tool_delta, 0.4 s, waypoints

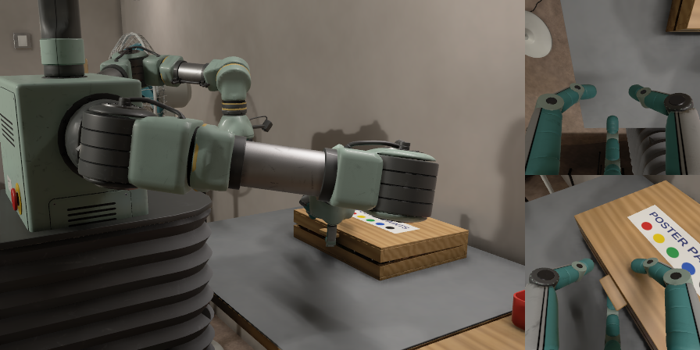R 137 376 1194, 3 64 76, 85 38 -35, 56, tips 0 -36 147, 31 19 147, -31 19 147. L -68 312 1376, 0 100 0, 86 0 -50, 50, tips 0 33 146, 28 -16 147, -29 -17 147. Base. Camera 451, 0 22 98, 100 1 0

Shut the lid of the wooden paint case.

R495503505500500500498t500500500i500500500m502499500 L500500500500500500501t500501500i501500500m500500500 B500500500
